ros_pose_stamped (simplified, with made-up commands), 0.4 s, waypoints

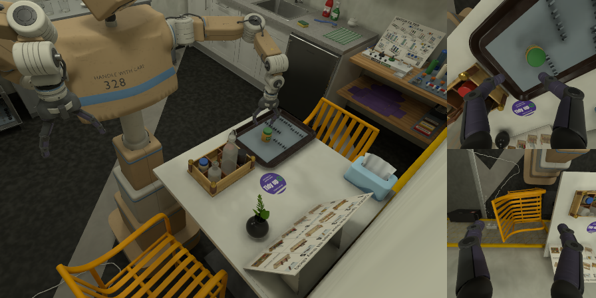R 337 -277 1406, 0 0 -100, 0 100 0, 126, tips 0 -74 146, 0 74 147. L 355 505 1094, 0 -1 -100, 51 86 -1, 59, tips 0 38 146, 0 -37 146. Base. Camera 976 -337 1947, -50 48 -72, 64 77 6
right_pose: {position: {x: 0.3368, y: -0.2774, z: 1.4060}, orientation: {x: 0.000, y: 1.000, z: 0.001, w: 0.002}}
right_gripper: {position: 0.1261}
right_thumb: {thumb_x: 0.0000, thumb_y: -0.0744, thumb_z: 0.1461}
right_index: {index_x: 0.0000, index_y: 0.0737, index_z: 0.1467}
left_pose: {position: {x: 0.3554, y: 0.5049, z: 1.0941}, orientation: {x: -0.266, y: -0.964, z: 0.005, w: 0.000}}
left_gripper: {position: 0.0587}
left_thumb: {thumb_x: 0.0000, thumb_y: 0.0379, thumb_z: 0.1455}
left_index: {index_x: 0.0000, index_y: -0.0374, index_z: 0.1462}
base: {forward: 0.0000, left: 0.0000, turn_left: 0.000}

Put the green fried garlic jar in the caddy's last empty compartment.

right_pose: {position: {x: 0.3370, y: -0.2774, z: 1.4060}, orientation: {x: 0.000, y: 1.000, z: 0.001, w: 0.002}}
right_index: {index_x: 0.0000, index_y: 0.0736, index_z: 0.1468}
left_pose: {position: {x: 0.3610, y: 0.5459, z: 1.0720}, orientation: {x: -0.245, y: -0.969, z: 0.001, w: -0.001}}
left_gripper: {position: 0.0591}
left_thumb: {thumb_x: 0.0000, thumb_y: 0.0381, thumb_z: 0.1455}
left_index: {index_x: 0.0000, index_y: -0.0372, index_z: 0.1463}
base: {forward: -0.0001, left: -0.0002, turn_left: 0.000}
